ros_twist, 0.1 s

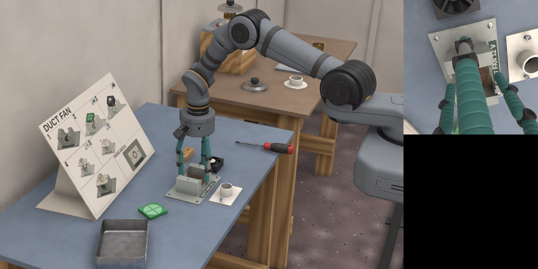R 640 -63 866, 0 -1 -100, -86 -50 0, 80. Base. Camera 2 1384 1792, 35 -82 -45, -91 -40 2

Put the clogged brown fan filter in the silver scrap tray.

twist: {linear: {x: 0.001, y: 0.000, z: -0.049}, angular: {x: 0.00, y: 0.00, z: 0.00}}
gripper: {position: 0.080}
cmd_vel: {linear: {x: 0.000, y: 0.000}, angular: {z: 0.00}}
